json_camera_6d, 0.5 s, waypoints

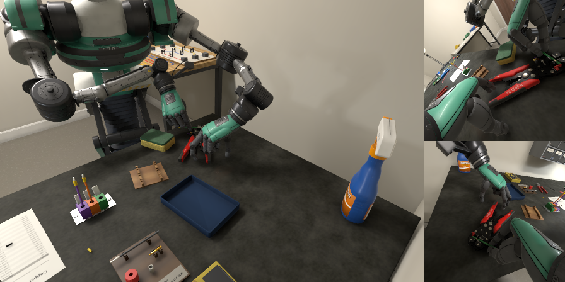R -80 -50 877, 37 73 57, 14 57 -81, 0, tips 15 37 124, 16 52 126, 6 44 65, -10 42 58, -22 41 53. L 0 39 748, -8 85 52, 98 -2 19, 83, tips 15 2 125, 24 -96 125, 6 -96 125, -10 -40 66, -21 -39 60. Base. Camera 457, 0 -84 -54
{"right": {"position": [-0.080, -0.050, 0.877], "rotation": [0.917, -0.382, -0.113, 0.136, 0.568, -0.812], "gripper": 0.000, "thumb": [0.015, 0.037, 0.124], "index": [0.016, 0.052, 0.126], "middle": [0.006, 0.044, 0.065], "ring": [-0.010, 0.042, 0.058], "little": [-0.022, 0.041, 0.053]}, "left": {"position": [0.000, 0.039, 0.748], "rotation": [-0.173, -0.523, 0.835, 0.982, -0.021, 0.190], "gripper": 0.083, "thumb": [0.015, 0.002, 0.125], "index": [0.024, -0.096, 0.125], "middle": [0.006, -0.096, 0.125], "ring": [-0.010, -0.040, 0.066], "little": [-0.021, -0.039, 0.060]}, "base": [0.000, 0.000, 0.000]}

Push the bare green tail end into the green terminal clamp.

{"right": {"position": [-0.084, -0.053, 0.875], "rotation": [0.933, -0.347, -0.093, 0.135, 0.576, -0.806], "gripper": 0.000, "thumb": [0.015, 0.044, 0.122], "index": [0.018, 0.045, 0.123], "middle": [0.006, 0.044, 0.065], "ring": [-0.010, 0.042, 0.058], "little": [-0.021, 0.040, 0.053]}, "left": {"position": [0.000, 0.040, 0.749], "rotation": [-0.173, -0.523, 0.834, 0.981, -0.018, 0.192], "gripper": 0.083, "thumb": [0.016, 0.002, 0.125], "index": [0.024, -0.096, 0.125], "middle": [0.006, -0.096, 0.125], "ring": [-0.010, -0.041, 0.066], "little": [-0.021, -0.039, 0.059]}, "base": [0.000, 0.000, 0.000]}
